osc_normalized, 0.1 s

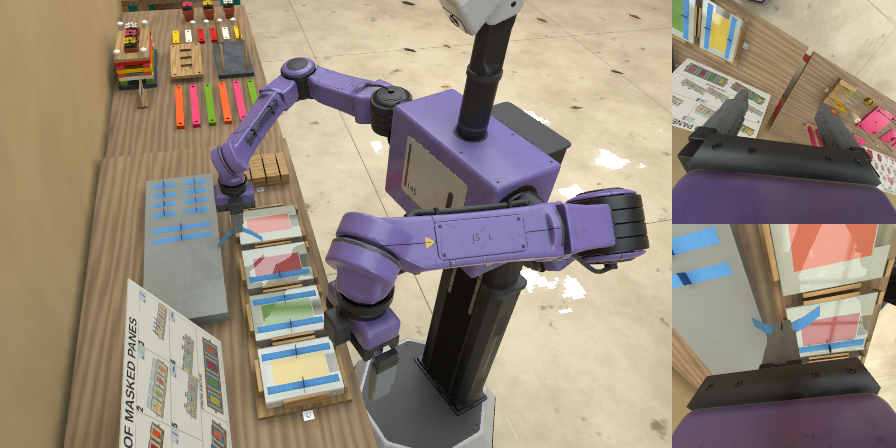R 456 -332 94, 1 -1 -100, -96 28 -1, 1. L 520 334 423, 0 0 -100, 0 100 0, 94. Base. Camera 765 673 1054, -38 -63 -68, -87 49 2

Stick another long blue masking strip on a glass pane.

[-0.100, 0.063, -0.009, 0.000, 0.000, 0.000, 1.00, 0.000, 0.000, 0.000, 0.000, 0.000, 0.000, -1.00, 0.000, 0.000, 0.000]
